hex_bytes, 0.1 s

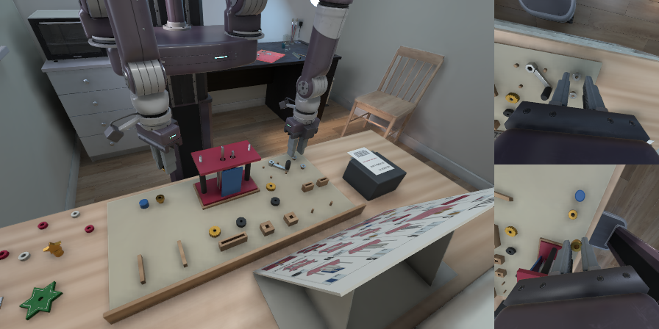R -185 387 436, 0 100 0, -82 0 57, 21. L 187 452 608, 0 100 0, 90 0 43, 28. Base. Camera 497, 3 65 76, 100 -5 0

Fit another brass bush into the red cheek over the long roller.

7A277F712800800800FEF800800800800800800B44800800800
